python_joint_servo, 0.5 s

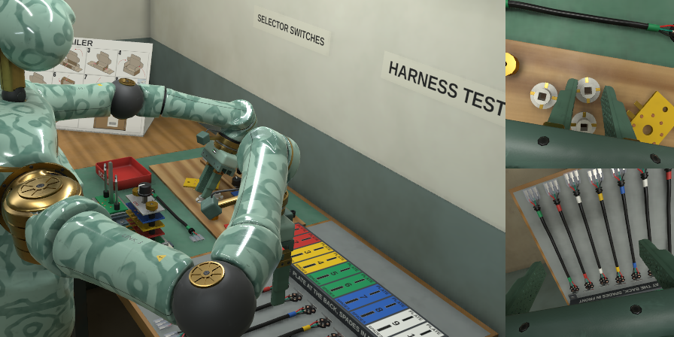R joints 108 74 -83 127 145 -126 98, 381 -321 188, 0 0 -100, 0 100 0, 110. L joints 93 21 -99 41 149 -130 64, 563 260 36, -44 2 -90, 5 100 0, 29. Torso joints 288. Base. Camera -77 -1044 764, 47 78 -41, 87 -49 6
right.servo_j([1.882, 1.289, -1.443, 2.211, 2.538, -2.191, 1.719])
right.gripper.move(0.110)
left.servo_j([1.631, 0.362, -1.736, 0.717, 2.609, -2.262, 1.120])
left.gripper.move(0.029)
torso.move(0.288)
base.move(0.000, 0.000, 0.000)

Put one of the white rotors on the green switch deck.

right.servo_j([1.877, 1.289, -1.444, 2.212, 2.532, -2.187, 1.716])
left.servo_j([1.613, 0.367, -1.731, 0.725, 2.585, -2.237, 1.103])
torso.move(0.289)
